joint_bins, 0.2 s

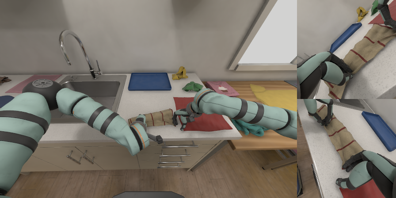R joints 64 67 -55 123 99 -83 68, 423 -151 930, -31 1 -95, 83 48 -27, 28, tips 13 19 104, 18 59 105, 3 60 106. L joints 96 37 -96 130 72 -116 164, 426 24 926, 23 -6 -97, -97 -7 -23, 0, tips 13 -36 102, 17 -46 105, 4 -43 102. Torso joints 234. Base. Head 0 35. Camera 153 -1 1364, 73 0 -68, 0 -100 0

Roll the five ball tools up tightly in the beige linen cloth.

132 129 129 129 133 126 130 90 128 128 128 128 128 128 128 128 128 128 128 128 128 128 128 128 0 128 128 128 128 128 128 128 128 128 128 128 128 128 128 128
